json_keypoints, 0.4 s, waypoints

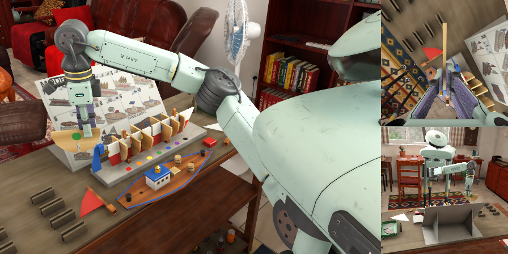R 662 379 214, 0 1 -100, 99 -15 0, 5. Base. Camera -100 396 653, 80 -33 -51, -37 -93 2
{"arm": {"points": [662.1, 378.0, 334.4, 649.8, 380.6, 214.4, 674.4, 376.9, 214.3]}, "base": [0.0, 0.0, 0.000]}

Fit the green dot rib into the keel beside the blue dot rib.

{"arm": {"points": [700.2, 289.7, 348.4, 691.9, 295.6, 228.4, 708.6, 284.7, 228.4]}, "base": [0.0, -0.2, 0.000]}
